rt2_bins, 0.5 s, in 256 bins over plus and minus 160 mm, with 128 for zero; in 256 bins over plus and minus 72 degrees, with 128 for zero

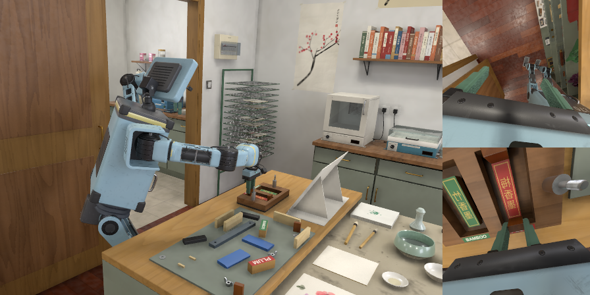R 591 -127 55, 0 0 -100, -82 -57 0, 29. L 305 373 402, 0 0 -100, 0 -100 0, 110. Base. Camera -154 -1679 742, 33 91 -26, 94 -33 4

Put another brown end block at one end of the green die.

0 128 128 129 128 128 128 153 128 128 128 128 128 128 0 128 128 128
